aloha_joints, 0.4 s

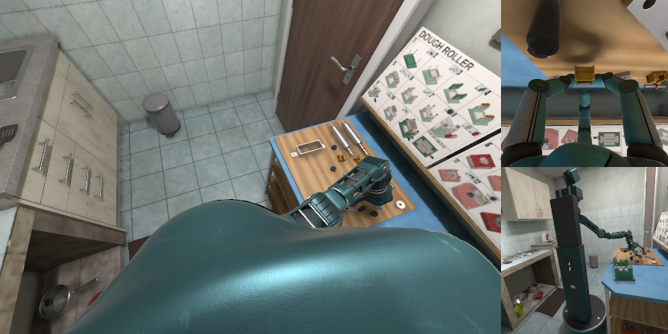R joints 74 39 52 -36 -86 -33, 160 -604 62, 2 -62 -78, 87 -37 32, 25, tips 0 -22 153, 19 11 152, -16 9 150. Torso joints 725. Base. Camera 91 -23 781, 45 -16 -88, -34 -94 0
[1.295, 0.682, 0.903, -0.637, -1.497, -0.569, 0.17, 0.000, -0.022, 0.153, 0.019, 0.011, 0.152, -0.016, 0.009, 0.150, 0.725, 0.000, 0.000, 0.000]

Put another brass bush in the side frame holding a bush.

[1.357, 0.518, 1.353, -0.627, -1.680, -0.807, 0.06, 0.000, -0.018, 0.151, 0.013, 0.007, 0.149, -0.013, 0.008, 0.150, 0.725, 0.000, 0.000, 0.000]
